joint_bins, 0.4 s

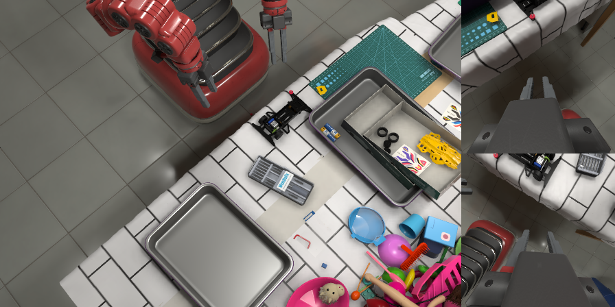R joints 27 13 33 31 98 -39 -8, 494 -338 818, 25 12 -96, 43 -90 0, 38. L joints -36 2 -29 36 -49 -31 -39, 499 -81 722, 51 -31 -80, -53 -85 0, 19. Torso joints 548. Camera 965 -678 1861, -28 24 -93, 68 73 -2

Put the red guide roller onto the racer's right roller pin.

128 128 128 128 128 128 128 120 178 116 135 124 190 122 56 61 128
